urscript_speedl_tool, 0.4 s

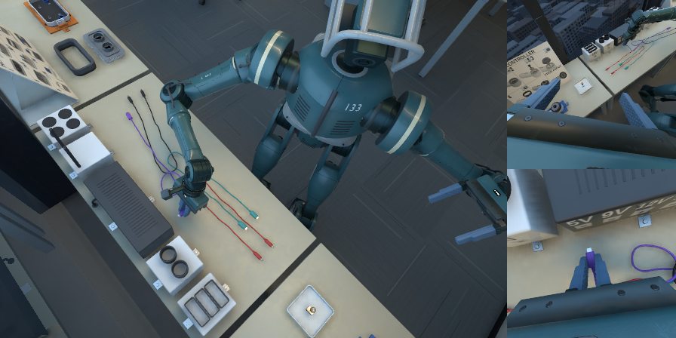R -102 987 356, -23 95 -22, -69 0 73, 14. L 529 634 239, -79 56 -24, -3 36 93, 110. Base. Camera 1038, 11 88 47, 99 -12 0

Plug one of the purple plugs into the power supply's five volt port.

speedl(in_tool([0.017, -0.001, 0.007, 0.00, 0.00, 0.00]), a=5) # right
rq_move(255) # right
speedl(in_tool([0.000, 0.000, 0.000, 0.00, 0.00, 0.00]), a=5) # left
rq_move(0) # left
set_base([0.000, 0.000, 0.000])
